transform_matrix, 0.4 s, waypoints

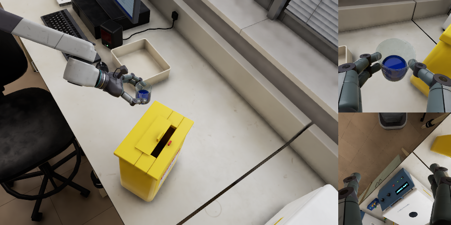R 491 10 548, 0 0 -100, 0 100 0, 126, tips 0 -75 146, 12 74 147, -12 74 147. L 421 655 236, 79 31 -53, 37 -93 0, 50, tips 0 34 146, 12 -32 147, -12 -33 146. Camera 525 86 976, 1 57 -82, 98 17 13
right matrix: -1.000 0.000 -0.002 0.491 0.000 1.000 -0.002 0.010 0.002 -0.002 -1.000 0.548; gripper: 0.126; thumb: 0.000 -0.075 0.146; index: 0.012 0.074 0.147; middle: -0.012 0.074 0.147
left matrix: 0.492 0.365 0.790 0.421 0.195 -0.931 0.309 0.655 0.848 0.002 -0.529 0.236; gripper: 0.050; thumb: 0.000 0.034 0.146; index: 0.012 -0.032 0.147; middle: -0.012 -0.033 0.146

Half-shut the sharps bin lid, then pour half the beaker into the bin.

right matrix: -1.000 0.000 -0.001 0.491 0.000 1.000 -0.001 0.010 0.001 -0.001 -1.000 0.548
left matrix: 0.495 0.363 0.789 0.421 0.191 -0.932 0.309 0.655 0.848 -0.002 -0.531 0.133; gripper: 0.035; thumb: 0.000 0.017 0.142; index: 0.012 -0.019 0.144; middle: -0.012 -0.020 0.144
